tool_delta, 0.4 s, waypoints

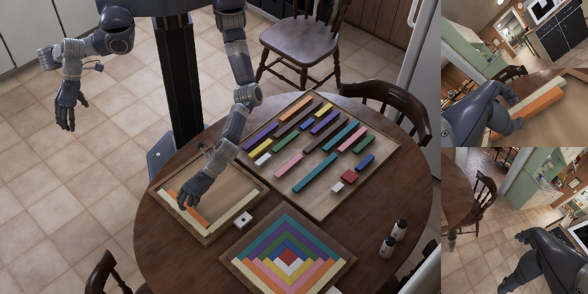R -556 1170 1152, 0 100 0, -28 0 -96, 96, tips 15 -12 123, 21 106 124, 4 106 125, -13 107 122, -28 104 102. L -181 1386 918, -26 94 -24, 69 35 63, 31, tips 15 -24 124, 24 -69 125, 7 -70 125, -10 -40 66, -21 -39 59. Base. Camera 1434, -4 76 65, 100 5 0

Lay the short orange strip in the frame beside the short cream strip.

R500500500500500500500 L507555454496496482501t500501500i500499500m500499500r500500499l501500499 B500500500
